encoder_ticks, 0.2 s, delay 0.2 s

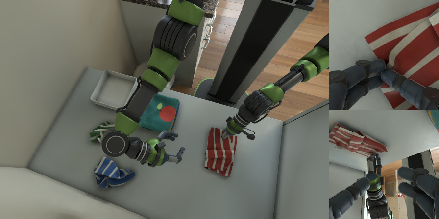R joints 8 43 36 59 -97 130, 594 -147 192, -60 43 -67, -54 -84 -5, 36, tips 0 -27 145, 12 26 147, -12 26 147. L joints -31 -10 93 -10 -42 -165, 418 35 15, 3 -1 -100, 93 -36 3, 0, tips 0 5 141, 12 -7 144, -12 -7 144. Torso joints 768. Base. Camera 709 -109 831, -32 -20 -93, -43 90 -5
2136,2536,2462,2716,939,3532,36,0,-27,145,12,26,147,-12,26,147,1696,1933,3110,1935,1569,170,0,0,5,141,12,-7,144,-12,-7,144,768,0,0,2048

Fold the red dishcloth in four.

2136,2538,2459,2716,939,3530,36,0,-28,146,12,27,147,-12,27,147,1698,1938,3098,1931,1586,172,0,0,-14,130,12,10,136,-12,9,136,768,0,0,2048
